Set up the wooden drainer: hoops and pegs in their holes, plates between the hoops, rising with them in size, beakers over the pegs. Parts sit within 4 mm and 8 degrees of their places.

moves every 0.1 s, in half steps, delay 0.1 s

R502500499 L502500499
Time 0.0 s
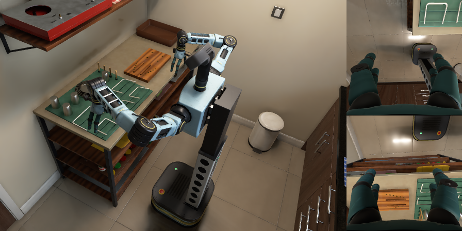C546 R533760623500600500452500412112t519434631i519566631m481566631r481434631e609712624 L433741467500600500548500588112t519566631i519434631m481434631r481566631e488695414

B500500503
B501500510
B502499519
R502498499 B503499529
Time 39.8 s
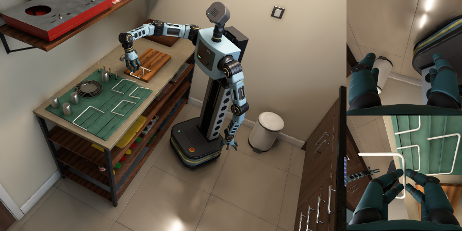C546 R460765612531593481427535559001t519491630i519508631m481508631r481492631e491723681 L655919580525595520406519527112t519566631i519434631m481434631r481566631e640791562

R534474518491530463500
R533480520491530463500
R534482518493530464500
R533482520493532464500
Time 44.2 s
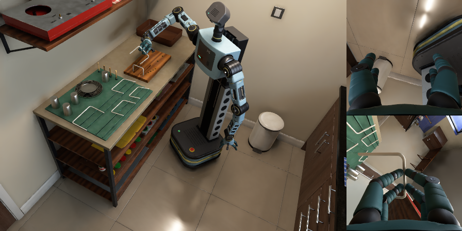C546 R470759660491497400566425497001t519491630i519508631m481508631r481492631e532727752 L655919580525595520406519527112t519566631i519434631m481434631r481566631e640791562

R491518533502522459500
R491522533500522458500
R491524533501522456500
R494526532500522458500
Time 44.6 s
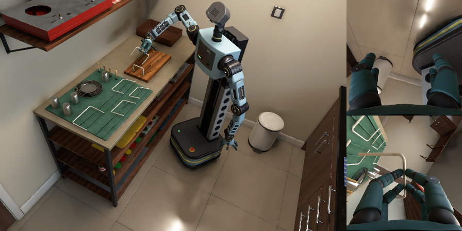C546 R468764667477501403542410489001t519491630i519508631m481508631r481492631e537724753 L655919580525595520406519527112t519566631i519434631m481434631r481566631e640791562

R494530532500522458500
R495536531500522458500
R495544531500522458500
R496552531500522458500
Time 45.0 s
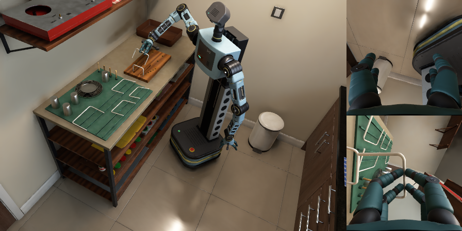C546 R467769671467507406521403486001t519491630i519508631m481508631r481492631e539721754 L655919580525595520406519527112t519566631i519434631m481434631r481566631e640791562

R495556529501522461500
R495560520501520465500
R493558506501516474500
R491558491
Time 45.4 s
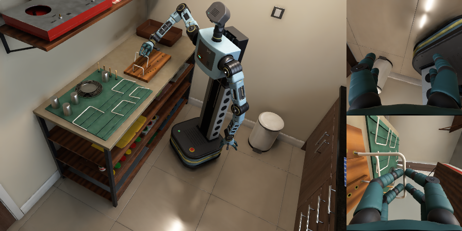C546 R466779675459514410499401485001t519491630i519508631m481508631r481492631e539722753 L655919580525595520406519527112t519566631i519434631m481434631r481566631e640791562

R490554480
R491544481500502496500
R494530484
R498516490
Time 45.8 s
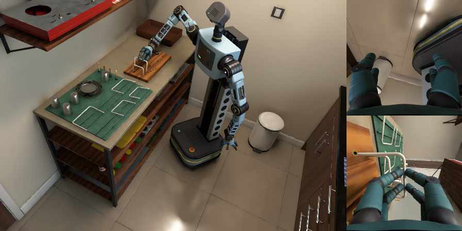C546 R464787672458515411495401486001t519491630i519508631m481508631r481492631e534726752 L655919580525595520406519527112t519566631i519434631m481434631r481566631e640791562

hold
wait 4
R501498498
R502498496
hold
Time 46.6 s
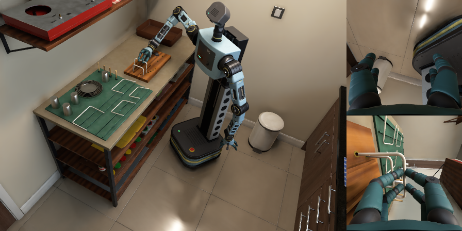C546 R464788672457516411494401485001t519491630i519508631m481508631r481492631e533726752 L655919580525595520406519527112t519566631i519434631m481434631r481566631e640791562

hold
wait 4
R501502498
R498504499
R498508499
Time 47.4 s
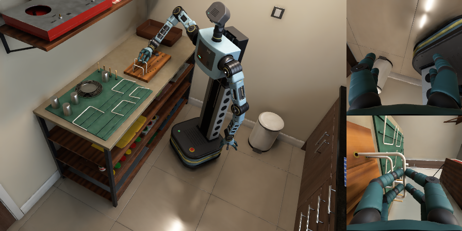C546 R464788672457515411494401486001t519491630i519508631m481508631r481492631e533727752 L655919580525595520406519527112t519566631i519434631m481434631r481566631e640791562

R496508498
R499508497
R499506497
R499504497
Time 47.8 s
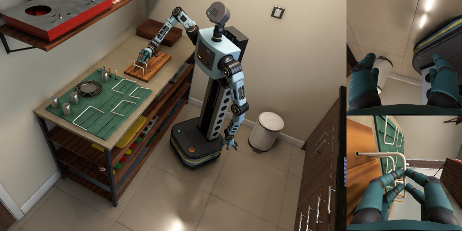C546 R463789671457515411494401486001t519491630i519508631m481508631r481492631e532727751 L655919580525595520406519527112t519566631i519434631m481434631r481566631e640791562

R499504497
R500504496
R500504496
R502504496502500501500
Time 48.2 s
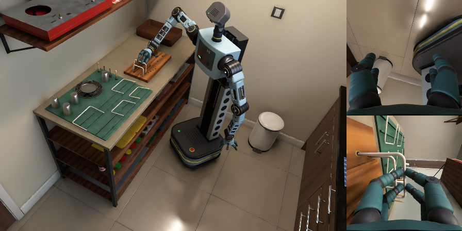C546 R463790671457515411494401486001t519491630i519508631m481508631r481492631e531728751 L655919580525595520406519527112t519566631i519434631m481434631r481566631e640791562

R502502496504500500500
R502502496
R502504496
hold
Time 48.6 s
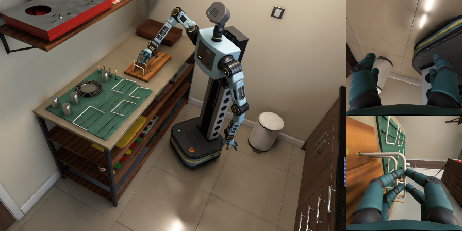C546 R463791670458517411494401484001t519491630i519508631m481508631r481492631e531728751 L655919580525595520406519527112t519566631i519434631m481434631r481566631e640791562

R503506499
R502506501
R500510500501500498500
R497510501499500497500
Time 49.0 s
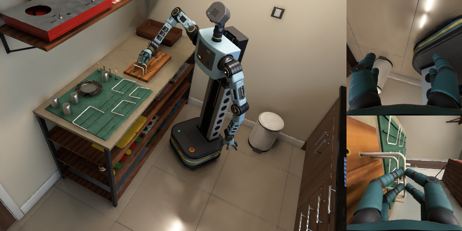C546 R463792670458517411494402484001t519491630i519508631m481508631r481492631e530729751 L655919580525595520406519527112t519566631i519434631m481434631r481566631e640791562

R497512501498500495500
R497512501
R497512501498500495500
R497510501
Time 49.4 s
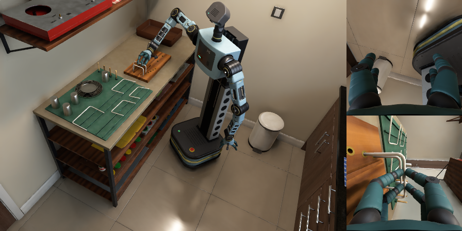C546 R462794671458518411492402485001t519491630i519508631m481508631r481492631e529730750 L655919580525595520406519527112t519566631i519434631m481434631r481566631e640791562

R500506500
hold
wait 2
Rt500505498i500492496m500491496r500510495
Rt500499500i500499500m500499500r500499500
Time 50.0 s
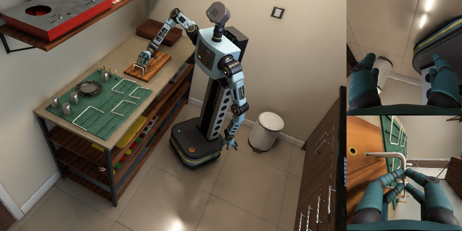C546 R462795671458518411491402485002t519491630i519509631m481509631r481491631e528730750 L655919580525595520406519527112t519566631i519434631m481434631r481566631e640791562

Rt500498500i500502500m500502500r500498500
Rt500496500i500504500m500504500r500496500
Rt500493500i500509500m500509500r500492500
Rt500492501
Rt500496501m500505500
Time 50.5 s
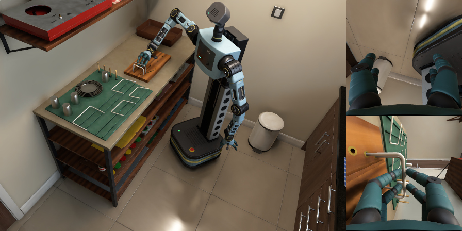C546 R462795671458518411491402485016t519483631i519516631m481516631r481484631e528730750 L655919580525595520406519527112t519566631i519434631m481434631r481566631e640791562

Rt500499500i500502500
hold
hold
R504500506
R510498520
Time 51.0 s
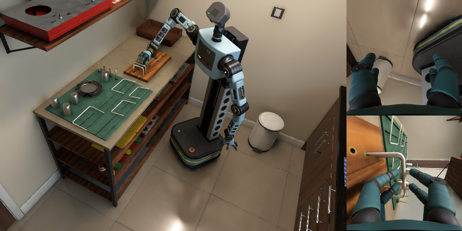C546 R462795671458518411491402485019t519482631i519518631m481518631r481482631e528730750 L655919580525595520406519527112t519566631i519434631m481434631r481566631e640791562

R517486534
R523466546
R523442541502498501500e552462520
R519422531504494502500
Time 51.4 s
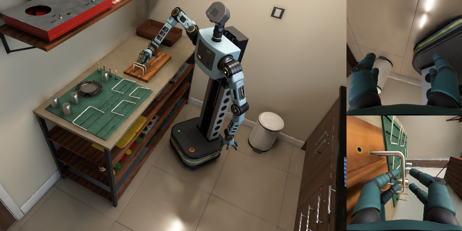C546 R465792677458518411490402485019t519482631i519518631m481518631r481482631e534725752 L655919580525595520406519527112t519566631i519434631m481434631r481566631e639791562

R511424510507486503500
R501446487515476505500
R493470468521468507500
R486484458525462507500
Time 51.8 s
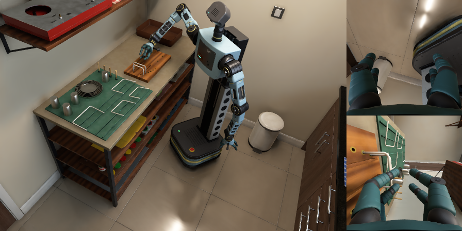C546 R466781678466522409494403478019t519482631i519518631m481518631r481482631e538720753 L655919580525595520406519527112t519566631i519434631m481434631r481566631e639791563

R486490454527460508500
R487492452527460508500
R488494450527460508500
R488494450527460508500
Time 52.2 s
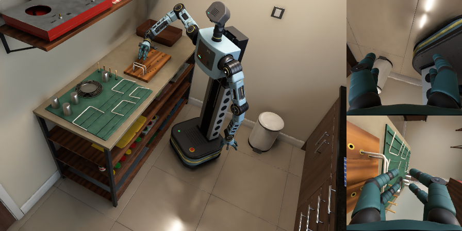C546 R464780670486535407505407464019t519482631i519518631m481518631r481482631e530723750 L655919580525595520406519527112t519566631i519434631m481434631r481566631e639791563

R488494450529460509500
R488494450528460511500
R487494452528460511500
R487496452529460509500
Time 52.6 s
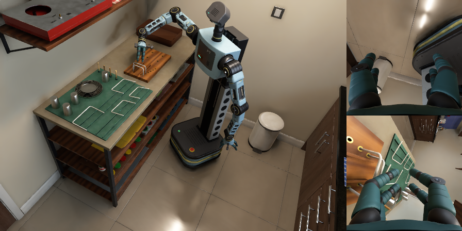C546 R462779661507551414521415452019t519482631i519518631m481518631r481481631e521730746 L655919580525595520406519527112t519566631i519434631m481434631r481566631e639791563

R487496452529460509500
R488494450529460509500
R489494448529460509500
R490494447528462511500
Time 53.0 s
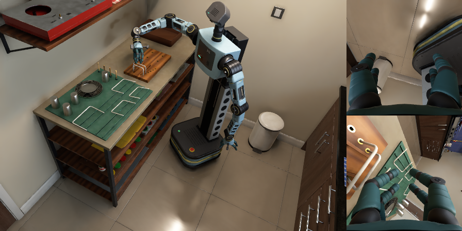C546 R461779654522563425535423446019t519482631i519518631m481518631r481481631e511740736 L655919580525595520406519527112t519566631i519434631m481434631r481566631e639791563

R490502440530462512500
R490510431529462514500
R492522419528462515500
R489532409529464518500
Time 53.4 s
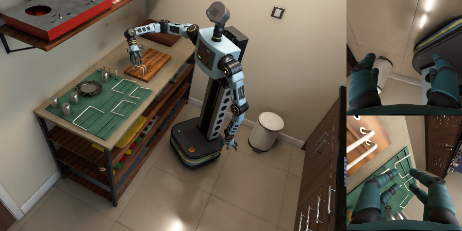C546 R459780645533575443552435444019t519482631i519518631m481518631r481481631e500745720 L655919580525595520406519527112t519566631i519434631m481434631r481566631e639791563

R491540401528464520500
R492542399528464520500
R492544399528464520500
R491546401528466520500
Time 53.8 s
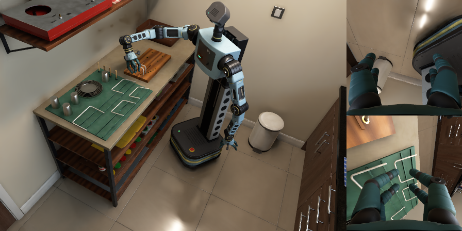C546 R456787629535586463569450448019t519482631i519518631m481518631r481481631e492745698 L655919580525595520406519527112t519566631i519434631m481434631r481566631e639791563

R493548411525470518500
R497554430519476516500
R499552455512484512500
R499544478
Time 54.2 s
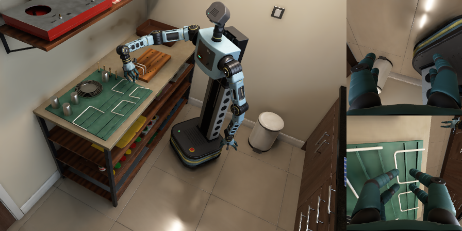C546 R455795615532593482581463454019t519482631i519518631m481518631r481481631e492744678 L655919580525595520406519527112t519566631i519434631m481434631r481566631e639791563

R501532494
hold
hold
hold
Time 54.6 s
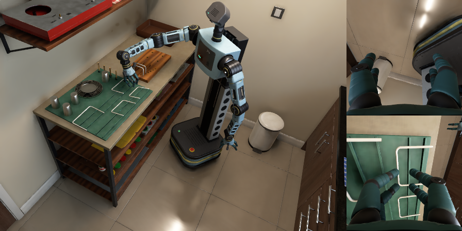C546 R455801614530594484583465456019t519482631i519518631m481518631r481481631e493745676 L655919580525595520406519527112t519566631i519434631m481434631r481566631e639791563

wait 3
R501498503
R500498504
hold
hold
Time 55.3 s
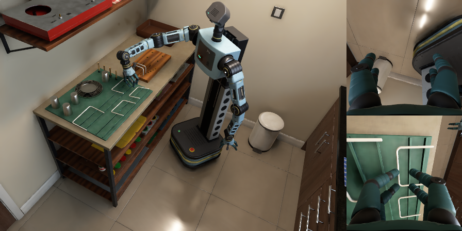C546 R454801614530594484583466456019t519482631i519518631m481518631r481481631e493745677 L655919580525595520406519527112t519566631i519434631m481434631r481566631e639791563

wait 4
R505524498502498501500t500501500i500497499m500496499r500504499
R508546497t500505499i500491497m500491497r500510497
R508562497t500501500i500497499m500497499r500504499
R504560500500498500500t500505498i500491497m500492497r500509497
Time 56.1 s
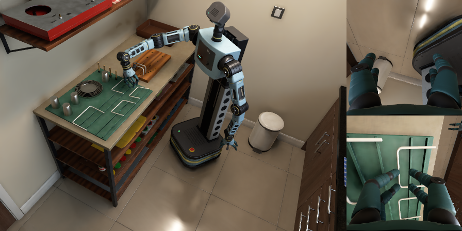C546 R455805613530594484583466456012t519485630i519513630m481513630r481487630e493747675 L655919580525595520406519527112t519566631i519434631m481434631r481566631e639791563

R504546502t500501500i500499500m500499500r500501500
R504530500t500505499i500494498m500493498r500507498
R511516496t500498501i500505502m500505502r500495502
R519506491t500498501
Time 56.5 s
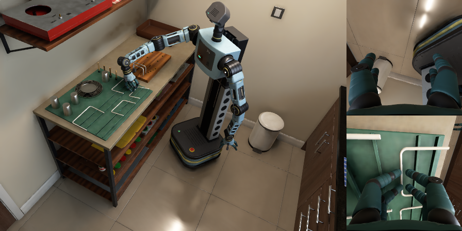C546 R455813613531594485583466457005t519488630i519509629m481509629r481492629e495750673 L655919580525595520406519527112t519566631i519434631m481434631r481566631e639791563

R527500490
R529500489r500496501
R523502493
Rr500497501
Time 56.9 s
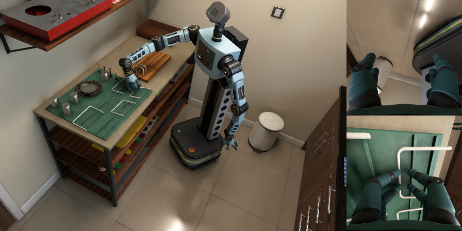C546 R459813612530594485584466457013t519485631i519514631m481514631r481486630e494750676 L655919580525595520406519527112t519566631i519434631m481434631r481566631e639791563

R501502503
R490502507500500500500
R490502507505500509500t500500501r500498502
R494502504510500520500
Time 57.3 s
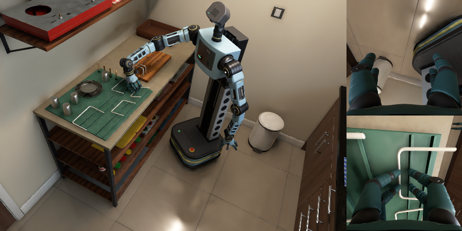C546 R459813612530594485584466457013t519485631i519515631m481515631r481485631e494750675 L655919580525595520406519527112t519566631i519434631m481434631r481566631e639791563

R498502504513500528500
R501502503515500529500t500499500r500498501
R501502503510500520500
R501502503506500511500
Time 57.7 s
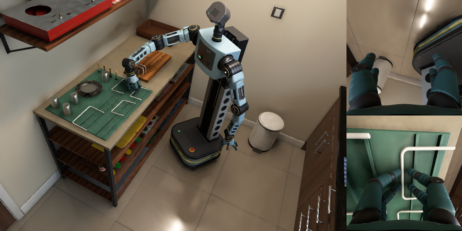C546 R458814612515599493588484455013t519485631i519515631m481515631r481486631e494750678 L655919580525595520406519527112t519566631i519434631m481434631r481566631e639791563

Rr500497501
R501500503
hold
Rr500496501
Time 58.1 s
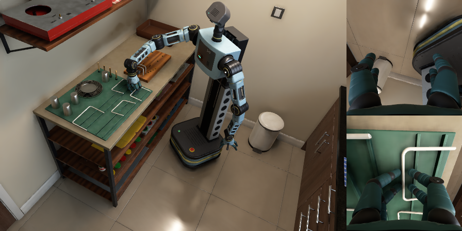C546 R458814612513599494588486455013t519485631i519515631m481515631r481486631e493749679 L655919580525595520406519527112t519566631i519434631m481434631r481566631e639791563

Rt500505500i500496500m500496500r500505500
R501498503
Rt500505500r500506500
Rt500505500i500496501m500496501r500506500
Rt500505500i500496501m500496501r500506500
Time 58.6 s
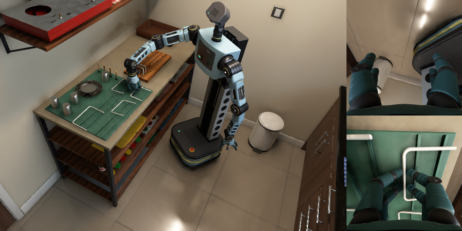C546 R458814612513599494588486455004t519491632i519511632m481511632r481491632e493749679 L655919580525595520406519527112t519566631i519434631m481434631r481566631e639791563

Rt500502499i500497499m500497499r500504498
R502496501t500506497i500490495m500490495r500511495
R500494500t500510494i500484491m500484491r500517490
R500488500t500511494i500483491m500483491r500518490
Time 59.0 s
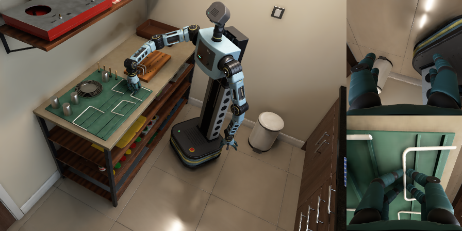C546 R458813612513599494588486455001t519493631i519510631m481510631r481493631e493749679 L655919580525595520406519527112t519566631i519434631m481434631r481566631e639791563

R502482501
R501476503
R501470503r500516491
R501468503
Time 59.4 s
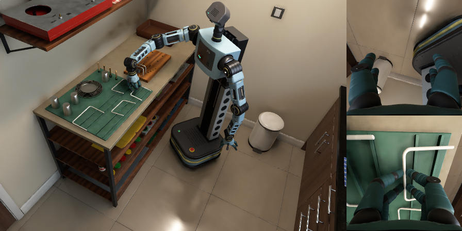C546 R458810612513599494588486455000t519493630i519510631m481510631r481493631e493748679 L655919580525595520406519527112t519566631i519434631m481434631r481566631e639791563

R502470501
R502476501
hold
hold
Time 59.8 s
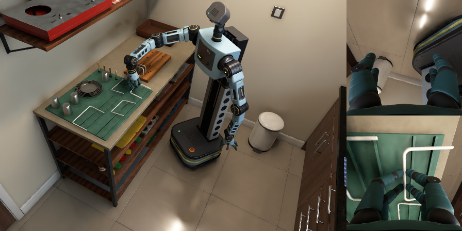C546 R458806612513599494588486455000t519493630i519510631m481510631r481493631e492746680 L655919580525595520406519527112t519566631i519434631m481434631r481566631e639791563

hold
hold
R501470503
R501442503
R498414508499496502500
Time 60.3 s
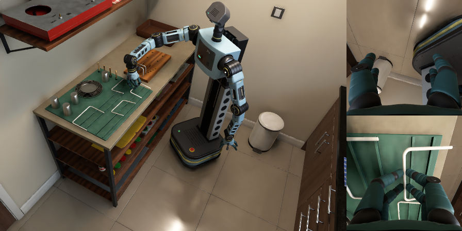C546 R458802612513599494588486455000t519493630i519510631m481510631r481493631e492745680 L655919580525595520406519527112t519566631i519434631m481434631r481566631e639791563

R495402515497490501500
R486410531490478502500
R479424545486468502500
R474442556483462503500t500509496i500483491m500483491r500516492
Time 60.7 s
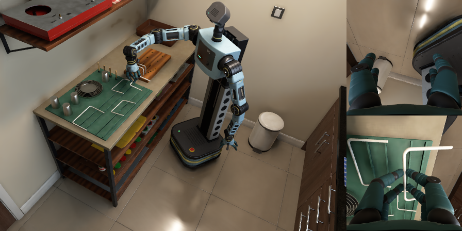C546 R455786617512599490593485467000t519493630i519510631m481510631r481493631e491739685 L655919580525595520406519527112t519566631i519434631m481434631r481566631e639791563

R475456563480458504500
R476464566480458506500
R479468568480458506500
R483470569477458507500
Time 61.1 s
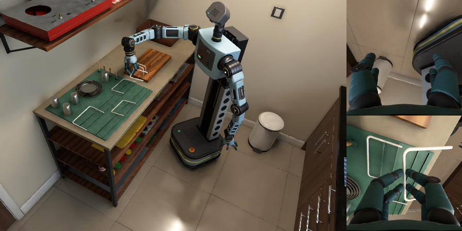C546 R451780628512597481599486492000t519493630i519509630m481510630r481493631e491738696 L655919580525595520406519527112t519566631i519434631m481434631r481566631e639791563

R487474571476456509500
R489476570476458509500
R494476570475460511500
R498478570474462512500
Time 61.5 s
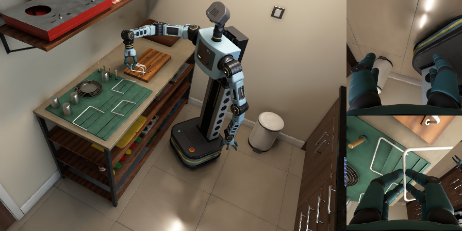C546 R449776639512595470598493517000t519493630i519509630m481510630r481493631e493738708 L655919580525595520406519527112t519566631i519434631m481434631r481566631e639791563

R501480569474462512500
R504482566474464514500
R507482565471464515500
R511484562470468517500
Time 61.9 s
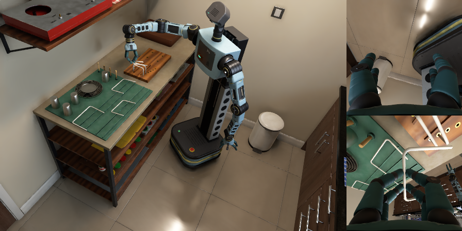C546 R450774648512591460593504535000t519493630i519509630m481510630r481493631e499738721 L655919580525595520406519527112t519566631i519434631m481434631r481566631e639791563

R513486561469470519500
R515486558471472520500
R516488556470472521500
R519490553469476523500
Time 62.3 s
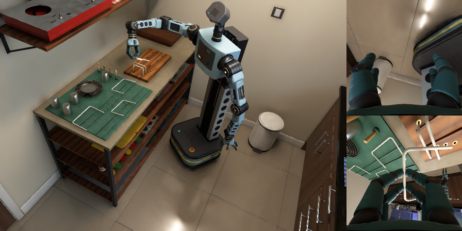C546 R452771659509583445583524550000t519493630i519509630m481510630r481493631e507737733 L655919580525595520406519527112t519566631i519434631m481434631r481566631e639791563

R520492551468478525500
R524494549468480527500
R523496546467482529500
R524496544468486531500
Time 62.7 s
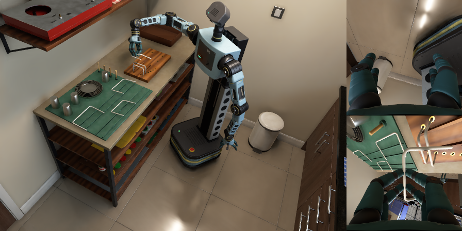C546 R455770666504574433574543552000t519493630i519509630m481510630r481493631e517732743 L655919580525595520406519527112t519566631i519434631m481434631r481566631e639791563

R524498542470488532500
R525500540471492535500
R525502536470494537500e564464532
R523502535471498537500
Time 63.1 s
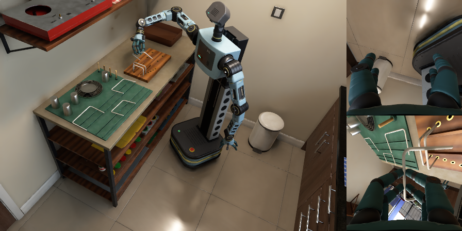C546 R459770672495561421560565547000t519493630i519509630m481510630r481493631e529724750 L655919580525595520406519527112t519566631i519434631m481434631r481566631e639791563

R522504533471500537500
R523506531472502540500
R522508528474506541500
R522512528476508542500
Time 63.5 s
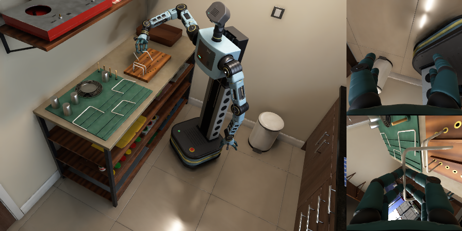C546 R462771677482545413543583534000t519493630i519509630m481510630r481493631e539721753 L655919580525595520406519527112t519566631i519434631m481434631r481566631e639791562

R520516527479512541500
R519522525481514542500
R519528520483516541500
R515536511487516533500
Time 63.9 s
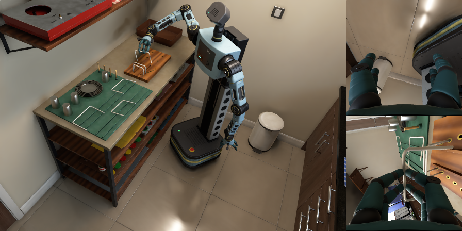C546 R465774681466529410524595521000t519493630i519509630m481510630r481493631e547725756 L655919580525595519406519527112t519566631i519434631m481434631r481566631e639791562

R508544502490514526500
R499550488494508517500
R494552480
R492542479
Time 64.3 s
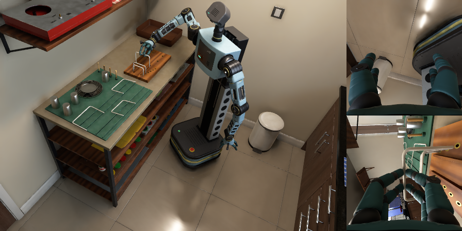C546 R465781680458520411514598515000t519493630i519509630m481510630r481493631e548731756 L655919580525595519406519527112t519566631i519434631m481434631r481566631e639791562

R494530484
R496516489
hold
hold
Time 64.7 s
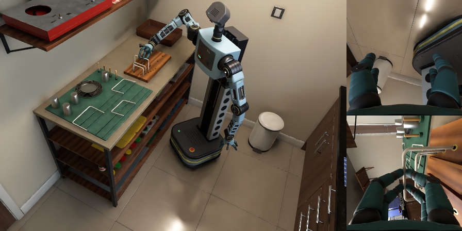C546 R464785678458520412513598516000t519493630i519509630m481510630r481493631e545733756 L655919580525595520406519527112t519566631i519434631m481434631r481566631e639791562

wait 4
R502498496
hold
hold
hold
R501500498t500508497i500483491m500482491
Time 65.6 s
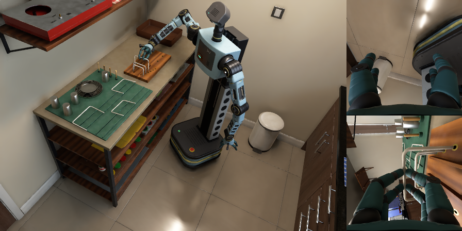C546 R464785678458520412513598516000t519493630i519509630m481510630r481493631e545733755 L655919580525595520406519527112t519566631i519434631m481434631r481566631e639791562

hold
hold
R501502498
R502504496
